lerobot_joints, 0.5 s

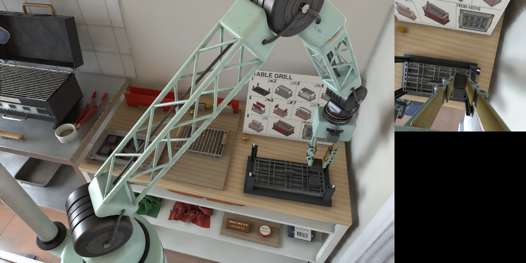R joints 39 43 101 1 36 -51, 641 -498 127, 0 1 -100, 19 -98 -1, 39. Torso joints 153. Base. Camera -176 -402 1054, 61 32 -72, 41 -91 -5
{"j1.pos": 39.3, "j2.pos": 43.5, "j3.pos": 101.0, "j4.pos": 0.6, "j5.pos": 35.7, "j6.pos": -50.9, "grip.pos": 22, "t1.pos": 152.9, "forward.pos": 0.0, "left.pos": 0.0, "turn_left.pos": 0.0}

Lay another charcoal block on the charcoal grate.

{"j1.pos": 39.2, "j2.pos": 44.1, "j3.pos": 101.2, "j4.pos": 0.2, "j5.pos": 34.8, "j6.pos": -50.5, "grip.pos": 17, "t1.pos": 152.9, "forward.pos": 0.0, "left.pos": 0.2, "turn_left.pos": 0.0}
